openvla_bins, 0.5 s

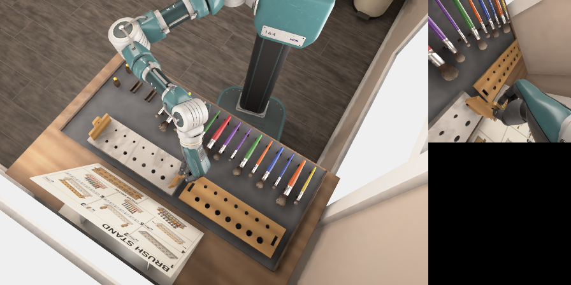R -88 94 998, -56 52 64, 74 67 10, 0, tips 15 38 125, 16 57 126, 6 44 66, -10 41 59, -21 41 53. Base. Camera 1083, 6 -38 -92

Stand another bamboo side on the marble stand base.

123 123 130 112 150 113 0 128 128 128 128 128 128 128 128 128 128 128 128 128 128 128 128 128 128
